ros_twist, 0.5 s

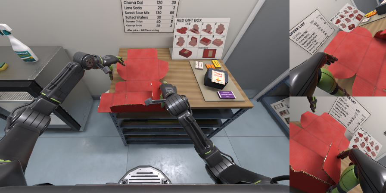R 497 -97 935, 32 3 -95, 95 -2 32, 96, tips 16 -8 123, 23 99 126, 6 106 125, -10 40 66, -22 39 60. L 649 159 987, 25 -14 -96, -79 54 -29, 96, tips 15 12 123, 21 -104 125, 4 -106 125, -13 -107 121, -28 -104 102. Base. Head 0 52. Camera 99 1 1437, 62 0 -79, -1 -100 0

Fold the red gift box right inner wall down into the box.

right_twist: {linear: {x: 0.000, y: 0.000, z: 0.000}, angular: {x: 0.00, y: 0.00, z: 0.00}}
right_gripper: {position: 0.093}
right_thumb: {thumb_x: 0.000, thumb_y: 0.000, thumb_z: 0.000}
right_index: {index_x: 0.002, index_y: 0.001, index_z: 0.000}
right_middle: {middle_x: 0.000, middle_y: 0.000, middle_z: 0.000}
right_ring: {ring_x: 0.000, ring_y: 0.000, ring_z: 0.000}
right_little: {little_x: 0.000, little_y: 0.000, little_z: 0.000}
left_twist: {linear: {x: 0.137, y: 0.028, z: -0.013}, angular: {x: -0.10, y: -0.07, z: 0.42}}
left_gripper: {position: 0.096}
left_thumb: {thumb_x: 0.000, thumb_y: 0.000, thumb_z: 0.000}
left_index: {index_x: 0.000, index_y: 0.000, index_z: 0.000}
left_middle: {middle_x: 0.000, middle_y: 0.000, middle_z: 0.000}
left_ring: {ring_x: 0.000, ring_y: 0.000, ring_z: 0.000}
left_little: {little_x: 0.000, little_y: 0.000, little_z: 0.000}
cmd_vel: {linear: {x: 0.000, y: 0.000}, angular: {z: 0.000}}
head: {pan: 0.00, tilt: 0.00}
